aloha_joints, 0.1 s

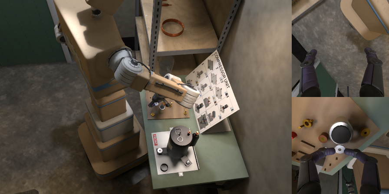R joints 60 33 -113 103 -46 -26 -40, 244 -189 834, -2 17 -98, -99 -15 0, 20, tips 0 -20 130, 0 16 130. L joints -31 12 -5 66 -4 -30 59, 40 356 642, 7 6 -100, -69 -72 -9, 126, tips 0 74 146, 0 -73 147. Torso joints 660. Base. Camera -251 -864 2181, 29 46 -84, 88 -48 4
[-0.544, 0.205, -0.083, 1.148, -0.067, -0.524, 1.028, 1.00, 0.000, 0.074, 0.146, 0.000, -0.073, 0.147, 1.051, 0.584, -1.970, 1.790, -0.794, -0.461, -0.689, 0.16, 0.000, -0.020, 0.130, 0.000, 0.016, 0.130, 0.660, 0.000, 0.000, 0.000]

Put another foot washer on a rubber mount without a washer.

[-0.545, 0.205, -0.083, 1.148, -0.067, -0.524, 1.028, 1.00, 0.000, 0.075, 0.146, 0.000, -0.074, 0.147, 1.062, 0.708, -1.992, 2.011, -0.812, -0.578, -0.663, 0.04, 0.000, -0.017, 0.128, 0.000, 0.011, 0.128, 0.660, 0.000, 0.000, 0.001]
